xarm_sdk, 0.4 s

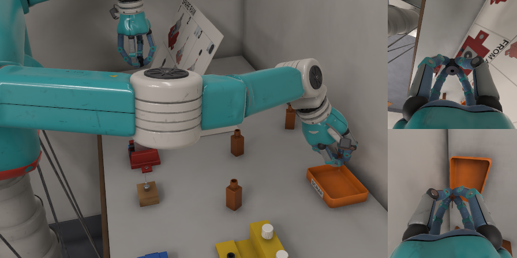R 694 -346 81, 50 -7 -86, -53 76 -37, 7, tips 0 -9 123, 10 0 123, 0 11 123, -11 0 123. L 383 87 184, 1 0 -100, 42 91 0, 20, tips 0 16 122, 16 0 123, 0 -17 122, -17 0 122. Base. Camera 215 -898 573, 25 82 -52, 94 -32 -5
right.set_servo_cartesian([693.9, -346.1, 80.5, -156.6, 19.8, -136.6])
right.set_gripper_position(47)
right.move_thumb(0.0, -9.4, 123.3)
right.move_index(9.9, 0.0, 122.7)
right.move_middle(0.0, 11.0, 123.1)
right.move_ring(-10.6, 0.0, 123.1)
left.set_servo_cartesian([383.3, 86.7, 183.8, -179.9, 0.5, 155.5])
left.set_gripper_position(133)
left.move_thumb(0.0, 16.0, 122.4)
left.move_index(16.2, 0.0, 122.7)
left.move_middle(0.0, -17.0, 122.5)
left.move_ring(-17.0, 0.0, 122.5)
base.move(0.0, 0.0, 0.0)

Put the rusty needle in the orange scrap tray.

right.set_servo_cartesian([699.3, -351.3, 53.9, -156.4, 20.4, -136.5])
right.set_gripper_position(0)
right.move_thumb(0.0, 5.1, 114.8)
right.move_index(-8.9, 0.0, 110.9)
right.move_middle(0.0, -8.9, 110.8)
right.move_ring(9.2, 0.0, 110.9)
left.set_servo_cartesian([383.3, 86.8, 183.9, -179.9, 0.5, 155.5])
left.set_gripper_position(35)
left.move_thumb(0.0, -4.7, 109.5)
left.move_index(-13.8, 0.0, 102.7)
left.move_middle(0.0, 12.8, 101.6)
left.move_ring(12.5, 0.0, 103.0)
base.move(0.2, 0.0, 0.0)
